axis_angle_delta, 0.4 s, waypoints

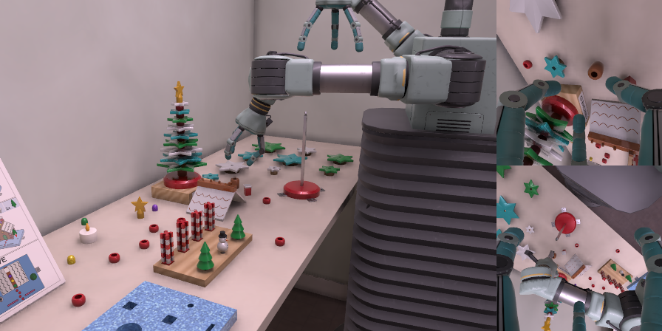R 313 22 428, 0 0 -100, 0 100 0, 142, tips 0 -82 147, 71 41 147, -71 41 147. L 576 0 106, 42 7 -91, -89 -16 -42, 61, tips 0 46 147, 30 -18 147, -30 -18 147. Base. Camera 198 1144 455, 27 -91 -30, -96 -29 1

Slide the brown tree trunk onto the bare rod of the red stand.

right position: 0.0 0.0 0.1; rotation: -0.50 0.33 -0.80 0.1
left position: 0.1 0.0 -2.8; rotation: 0.25 -0.78 -0.57 1.8; gripper: 3.3; thumb: 0.0 -1.6 -0.2; index: -1.5 0.9 -0.4; middle: 1.5 0.9 -0.4
base: 0.0 0.0 0.0
